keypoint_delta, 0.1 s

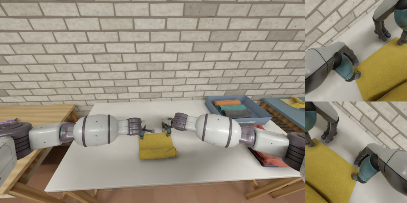R 103 677 502, 0 100 -2, -26 2 96, 33, tips 21 31 153, 30 85 154, 6 85 154. L -74 677 479, 0 100 -2, -3 -2 -100, 34, tips 21 -31 153, 30 -85 155, 6 -86 155. Base. Head 0 38. Camera 1503, 0 62 79, 100 0 0

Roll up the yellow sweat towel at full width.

R500505500501500498499500507t500500500i500500500m500500500 L499505501502500500502500500t500500500i500500500m500500500
